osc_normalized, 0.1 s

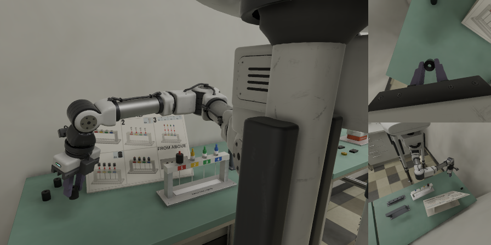R 640 282 123, 27 17 -95, 55 -83 0, 25. Base. Camera 11 322 449, 82 -52 -24, -54 -84 1

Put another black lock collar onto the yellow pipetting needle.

[-0.001, -0.132, 0.057, 0.002, -0.003, -0.059, 0.69, 0.000, 0.000, 0.000]
